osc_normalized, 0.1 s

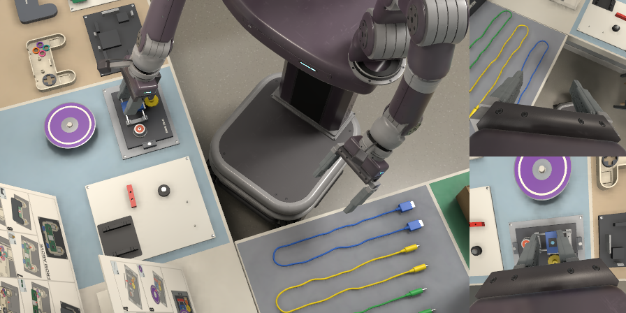R 447 -223 65, 33 -17 -93, -49 -87 -1, 36. L 342 285 106, 65 -14 -74, -28 -96 -7, 94. Base. Camera 938 395 1521, -34 -21 -92, -61 79 4

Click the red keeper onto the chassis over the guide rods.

[0.033, 0.030, 0.008, -0.007, -0.023, 0.110, 0.24, 0.000, 0.000, 0.000, 0.000, 0.000, 0.000, -1.00, 0.000, 0.000, 0.000]
